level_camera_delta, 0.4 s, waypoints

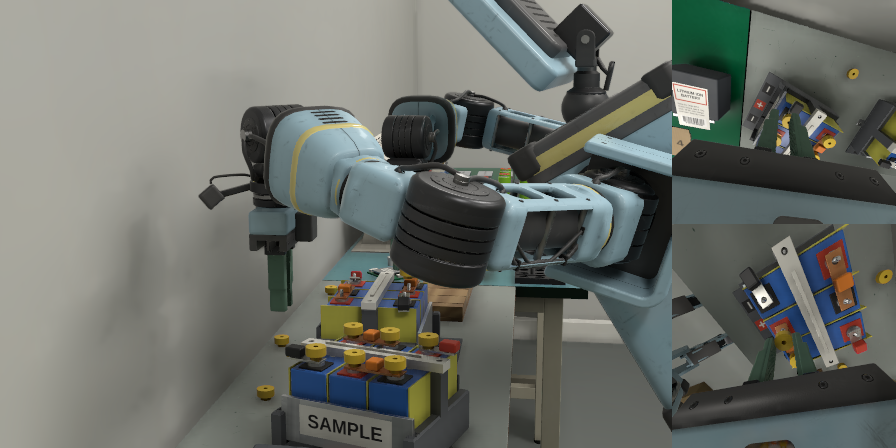R 112 349 1497, 0 100 0, -90 0 44, 24. L -74 308 1136, 0 100 0, 19 0 98, 16. Base. Camera 511, 0 18 98, 100 2 0

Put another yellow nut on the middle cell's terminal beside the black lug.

R502508498500500500477 L500500501500500500500 B500500500
